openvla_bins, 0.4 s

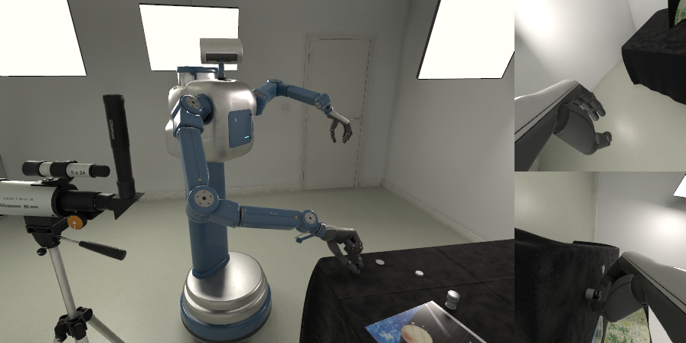R 411 388 1129, 49 79 -38, 79 -21 58, 8, tips 22 45 176, 22 88 178, 9 61 96, -14 57 87, -30 57 78. L 541 -207 1784, 1 95 31, -99 -3 13, 40, tips 21 -36 177, 30 -97 178, 6 -97 178, -17 -98 173, -39 -101 155. Camera 765, -1 -95 -32

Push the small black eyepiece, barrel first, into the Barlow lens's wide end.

128 121 125 128 128 128 0 128 128 128 128 128 128 128 129 124 128 129 125 127 129 125 128 128 128 128 128 128 76 128 128 128 128 128 128 128 128 128 128 128 128 128 128 128
